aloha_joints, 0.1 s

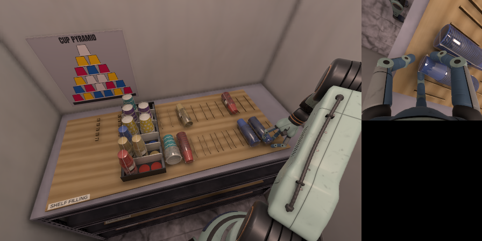R joints 63 53 84 21 61 -66, 264 -431 46, 7 37 -93, 98 -19 0, 40, tips 0 -24 145, 27 13 146, -27 13 146. Torso joints 307. Base. Camera 41 176 737, 59 -28 -75, -43 -90 0
[1.102, 0.926, 1.462, 0.359, 1.058, -1.160, 0.28, 0.000, -0.024, 0.145, 0.027, 0.013, 0.146, -0.027, 0.013, 0.146, 0.307, 0.000, 0.000, 0.000]

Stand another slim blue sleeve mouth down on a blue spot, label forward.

[1.095, 0.877, 1.470, 0.361, 1.078, -1.080, 0.17, 0.000, -0.023, 0.145, 0.019, 0.011, 0.145, -0.020, 0.011, 0.145, 0.307, 0.000, 0.000, 0.000]
